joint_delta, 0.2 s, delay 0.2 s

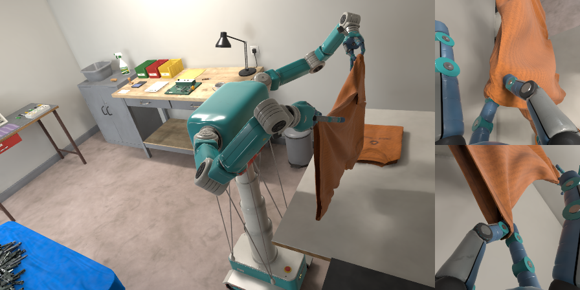R joints 83 71 -31 74 129 -85 -39, 500 -276 1498, 27 83 -48, 5 49 87, 0, tips 0 -2 123, 75 0 122, 0 4 127, -75 0 122. L joints 66 67 -11 81 -60 89 -113, 494 296 1443, 28 -83 -49, -92 -38 12, 0, tips 0 2 125, 82 0 120, 0 -11 126, -81 0 120. Torso joints 594. Base. Camera 760 -1074 2000, -54 65 -54, 84 50 -23

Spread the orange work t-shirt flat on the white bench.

R483515494509502519561500t500530473i501500500m500452453r500500500 L574490468445475533497500t500468471i503500498m500544456r496500497 B500500500
